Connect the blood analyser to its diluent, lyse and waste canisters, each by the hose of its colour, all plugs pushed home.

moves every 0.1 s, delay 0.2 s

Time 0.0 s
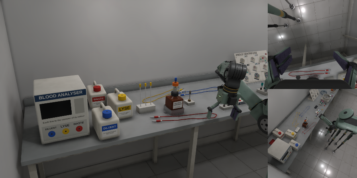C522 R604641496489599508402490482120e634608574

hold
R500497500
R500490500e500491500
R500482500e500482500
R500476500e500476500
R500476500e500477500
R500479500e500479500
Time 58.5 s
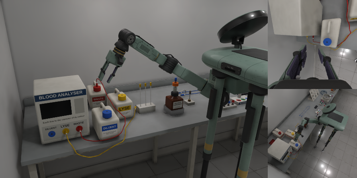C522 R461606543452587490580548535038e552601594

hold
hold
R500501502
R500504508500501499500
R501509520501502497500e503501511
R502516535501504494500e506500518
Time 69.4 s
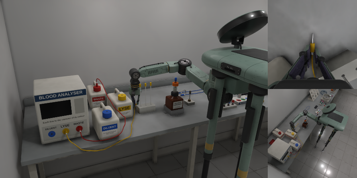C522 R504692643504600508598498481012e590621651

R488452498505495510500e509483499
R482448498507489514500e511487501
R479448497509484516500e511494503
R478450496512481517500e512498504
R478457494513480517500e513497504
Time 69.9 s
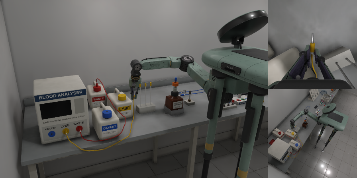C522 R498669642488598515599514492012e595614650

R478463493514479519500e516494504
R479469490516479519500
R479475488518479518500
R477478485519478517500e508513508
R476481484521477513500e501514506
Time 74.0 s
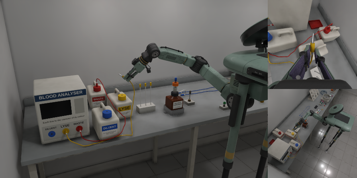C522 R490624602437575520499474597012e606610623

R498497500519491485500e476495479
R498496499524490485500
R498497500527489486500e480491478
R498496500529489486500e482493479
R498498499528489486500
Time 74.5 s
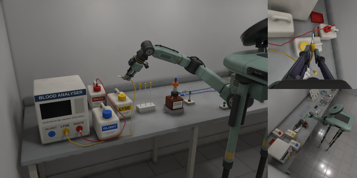C522 R489623602452580537475447581012e595607613

R497499497528490485500
R497499497528490484500
R497500496526489484500
R497501496525487483500
R495501496524487482500e489502486
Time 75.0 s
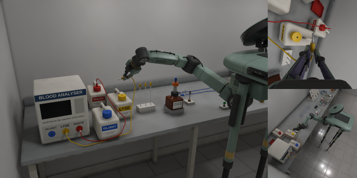C522 R487622601462566565446427542012e588603603

R494501497523488482500
R493503498524488481500
R493503499525487483500e494502493
R494506500525487484500e496507500
R494511501526487485500e499507504
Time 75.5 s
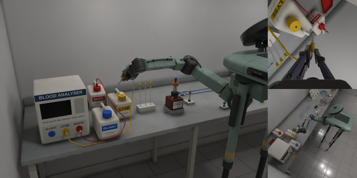C522 R484623599464546581419441497012e584603596

R496514502527487485500e500510508
R497516502527488485500e501508508
R499517503526489485500e501510509
R499517503525490486500e501510509
R500515502520492486500e503507509
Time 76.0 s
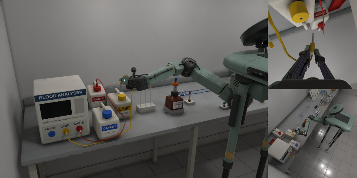C522 R482630600454516587413476458012e583608600

R500511501514493487500e503505508
R500512501508496491500e501510508
R500513501503498495500e499512506
R499510500
R500503500
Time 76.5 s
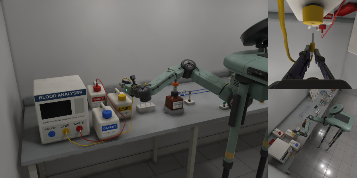C522 R482637601447506584416502446012e584613604

hold
hold
hold
Re499496497
Re500487492
Re501481489
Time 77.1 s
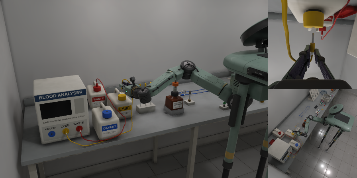C522 R482638601447506584416503446012e584613604

hold
hold
hold
Re499497497
hold
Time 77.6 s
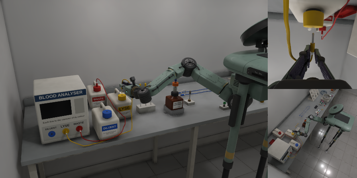C522 R482638601447506584416502446012e584608601

hold
R499503500501502499500
R499505500501504499500e492510496
R499508499501503499500e493514500
R500508500e496513503
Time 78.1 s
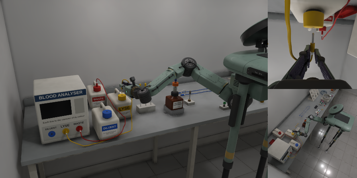C522 R482639601448506585415504448012e583609600

R500507501e498509503
R500506501
R500506500
R500506500
R500504500
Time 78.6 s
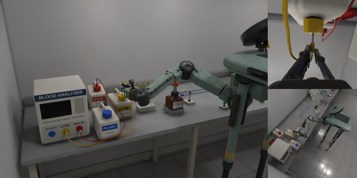C522 R482642601450506586414504449012e582613601

hold
hold
hold
R500505500
R500509500500500499500
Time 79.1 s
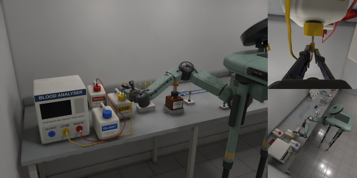C522 R482643601450506586414504449012e581614601

R500512500
R500516500499500498500
R500519501
R500518501498500497500
R500522501497500496500
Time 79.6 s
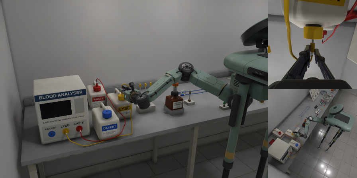C522 R482646601450505586414504449012e581616601

R500525501
R500528501496500495500
R500527500
R501521500496500495500
hold
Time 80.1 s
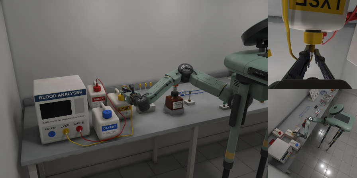C522 R482649601449504586414504449012e580618601

hold
R501515500498500497500
R501509500499500498500
R500504500499501499500
R500499500499501500500
R500498500
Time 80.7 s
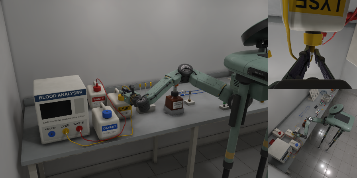C522 R482649601449503586414504449012e580618601

R500498500500500500500e500495498
hold
hold
R500498499501500500515
hold
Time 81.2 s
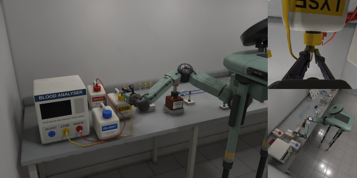C522 R482649601450504586414504450012e580617601

hold
hold
hold
hold
R501500499500500500503
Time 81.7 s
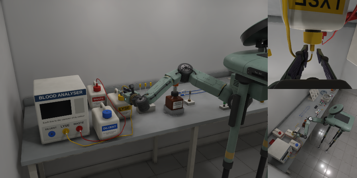C522 R482649601450504586414504450027e580617600

R505497489
R511492479499500500506
R516485472496499499500
R519480476493499496505
R521475487487499492500
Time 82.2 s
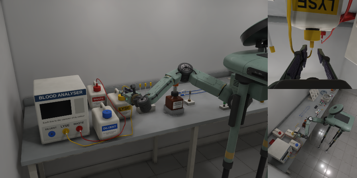C522 R486646594449506586414504449034e580615600

R522473498482499489500
R522473507477497487500e531479524
R522476512474496487500e534484528
R524480517473495487500
R526483522473496487500
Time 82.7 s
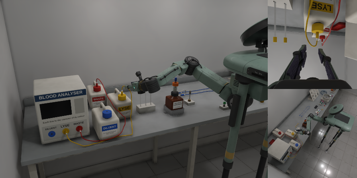C522 R497633593450542576417502444038e593605609

R531485530473498489500
R536485538474501491500
R541489545477505494500
R544491549480509496500e540509526
R545495551483512498500e541509523
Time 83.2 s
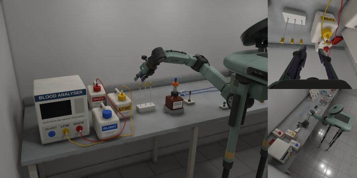C522 R513625608459578547418490444038e611608625

R546497551485514499500e540510520
R545500550487516501500e539512518
R545503550489519503500e545505515
R547508549491521504500e552502512
R548512547491523506500e552506510
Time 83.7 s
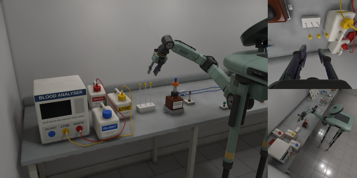C522 R536624634468588534407478470038e632613635

R547517543490524507500e551512508
R546521541489525507500e552510504
R547525539488524506500e550513502
R546525538488522506500e543521502
R547527541487522505500e538527502
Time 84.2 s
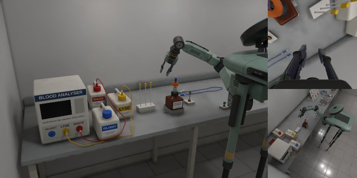C522 R560632656471591530407465515038e659617638

R547527542487521504500e533526500
R546526541487520503500e528520498
R545527541487520502500e525520497
R544530540486522502500e521520497
R540534537486523501500e514517498
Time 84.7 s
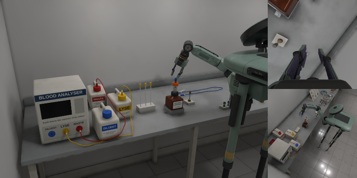C522 R584646677473595519424467556038e676630638

R537538534483526499500
R533541530482528498500
R525541522483525497500
R518540516485520496500
R510534509490511497500e493511503
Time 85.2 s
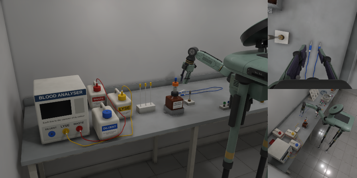C522 R602666694479598501457490590038e679639638

R505528504495505498500
R501515501
hold
hold
hold
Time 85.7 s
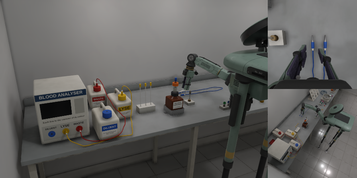C522 R605677696481598493466500594038e677644639

hold
R500510500500498500495
R500521501500497500490
R500529501
R500528501500499500491
R500522500e502510499
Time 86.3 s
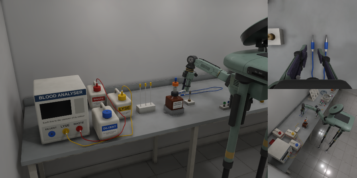C522 R605684696481598493464500593028e677648639

R500515500e502506499
R500508501e502502499
R501504500
hold
R500502500
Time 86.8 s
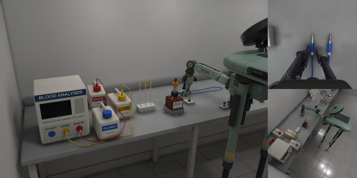C522 R605691697482598493463500593025e678651638

R500502500500500500475
hold
hold
hold
R500501501
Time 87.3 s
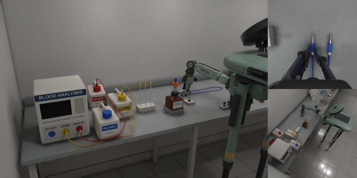C522 R605691696482598493463500593014e678651638

hold
hold
hold
hold
hold
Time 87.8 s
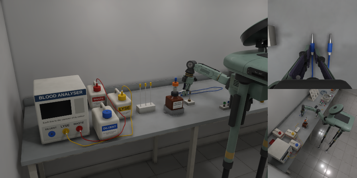C522 R605691696482598493463500593013e678651638

R499489500
R497475500501500501500
R491459500503500503500
R484449499505499506500e497478502
R477444499507497507500
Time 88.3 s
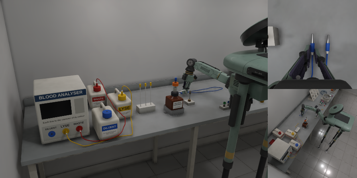C522 R603682697480598494464498593012e678647639

R473443498508496508500
R470442498510494509500e492475501
R471444498510493508500
R469443497511492508500
R468445497511493506500
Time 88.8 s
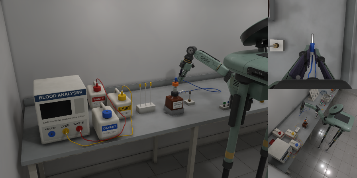C522 R590653696467594506457479588012e673634640

R467447498514494504500e482472499
R467448498517495501500e479468498
R467450497519496497500e477465495
R466450497519497496500e474464493
R465451497521497496500e477466490
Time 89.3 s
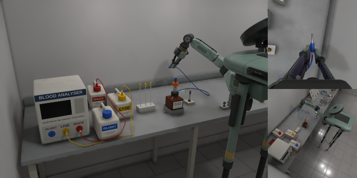C522 R573626694461589526450456574012e663620639

R465453497523497498500
R463455496524497500500
R462456494522496502500e477490496
R460456492520493503500e473497498
R458457490518490504500e470500499
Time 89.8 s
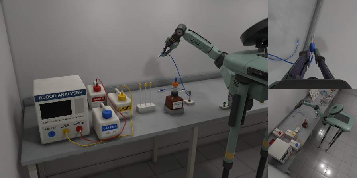C522 R555601692462574556444433550012e650606635

R456458488516488504500e471497496
R454458485515488503500e466498494
R454462482515488502500e467496492
R452465478514488502500e465498490
R451467473514488502500e464499489
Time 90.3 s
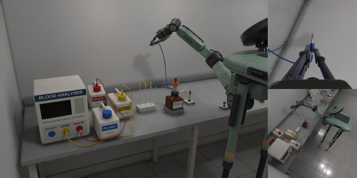C522 R532580685446555564441421518012e633604632

R450470469513487501500e464497486
R452475466512487500500e465499485
R453478462511487499500e466497483
R453482458510487499500
R456484456510487498500e470497480
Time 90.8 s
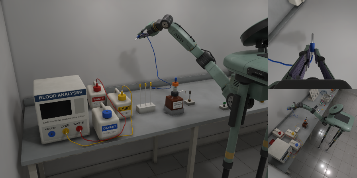C522 R508565668432541561441420488012e615603624

R458487454510487498500e470500480
R458489451510487498500e470499478
R461492449509487498500e476497479
R464494447509487497500e478497478
R467496446509487497500e476502478
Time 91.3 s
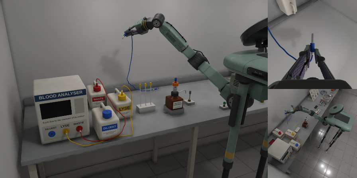C522 R486559644421534550444427461012e600601613

R468499443508487497500e476503478
R470502442508487496500
R473504442508487496500
R477508441508486495500
R479513441507486494500
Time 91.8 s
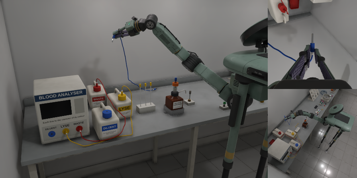C522 R470559615413533536451438439012e589601601

R482519442507486492500
R486523443507487491500
R490530445506487489500
R493535448505488487500
R496541452504488485500
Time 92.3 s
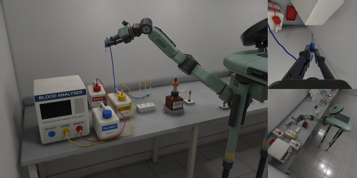C522 R462569586412542520460453421012e581603592

R498543455504489484500
R501547458505490484500
R503549461506493485500e490508487
R504549466508498489500
R505548468511502494500
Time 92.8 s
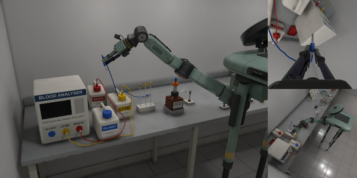C522 R461592563423563510464471411012e575608585

R504543474515507502500
R504538479518510509500
R504534482519511514500
R504533484518511515500
R503536484517510516500
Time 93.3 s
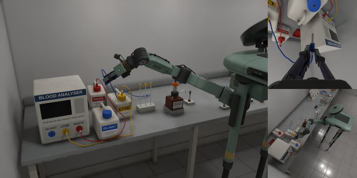C522 R463613550422552535454492412012e572616585

R503536484516508516500
R503537485513506514500e492515490
R503535488509504510500e494509490
R502530493505503505500e496507493
R501523497e497507496
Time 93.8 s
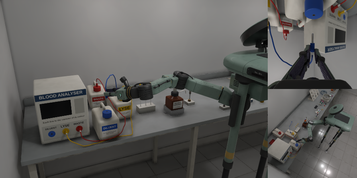C522 R465631543419520555444500417012e568623582

R500513499
hold
hold
hold
hold
